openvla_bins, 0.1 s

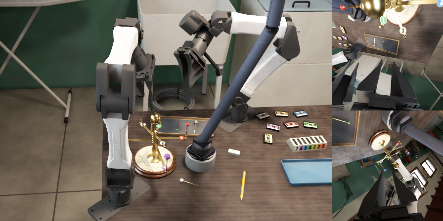R 74 -89 1358, -48 83 -28, 65 13 -75, 24. L -62 -57 1310, 32 56 76, -94 10 33, 27. Camera 946, 4 -80 -59

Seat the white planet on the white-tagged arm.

125 125 136 131 141 124 80 140 127 118 132 140 133 93
